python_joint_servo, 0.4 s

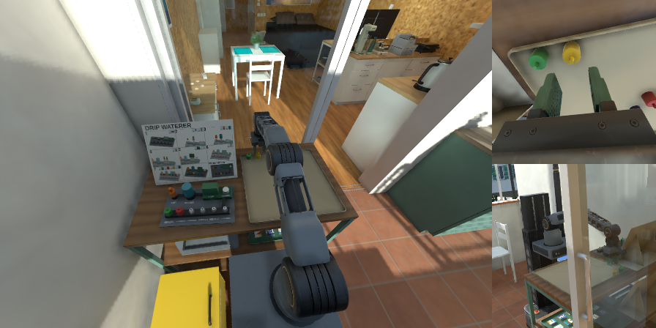R joints 0 64 43 0 73 0, 689 -1 83, 0 0 -100, -1 -100 0, 40. Torso joints 486. Base. Head -7 47. Camera 20 157 693, 68 -8 -73, -12 -99 0
arm.servo_j([0.000, 1.113, 0.758, -0.004, 1.269, 0.007])
arm.gripper.move(0.040)
torso.move(0.486)
base.move(0.000, 0.000, 0.000)
head.move(-0.123, 0.819)

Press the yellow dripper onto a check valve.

arm.servo_j([-0.001, 1.139, 0.724, -0.005, 1.271, 0.008])
